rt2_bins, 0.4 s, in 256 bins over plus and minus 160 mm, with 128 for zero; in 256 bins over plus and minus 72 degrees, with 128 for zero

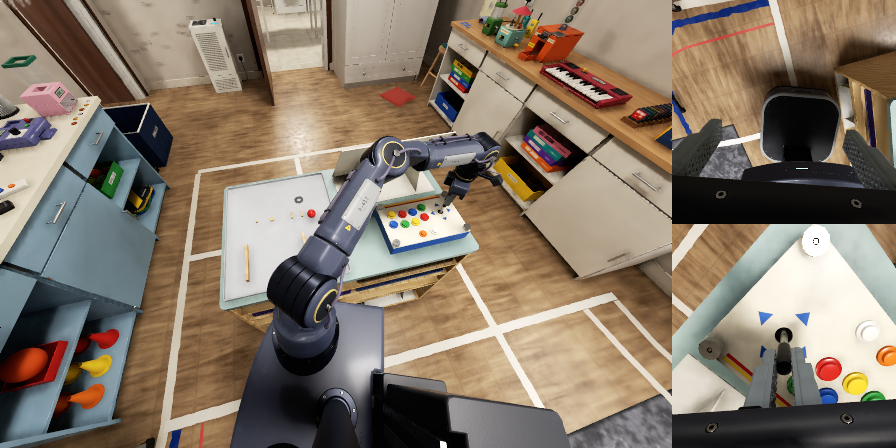R -360 -635 124, 0 0 -100, 31 95 0, 12. L 424 131 377, 0 0 -100, 0 -100 0, 110. Base. Head -83 57. Camera -22 -72 755, 7 -55 -83, -99 -12 0

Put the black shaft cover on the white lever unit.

0 128 128 120 128 128 128 254 128 128 128 128 128 128 0 128 128 128 128 128
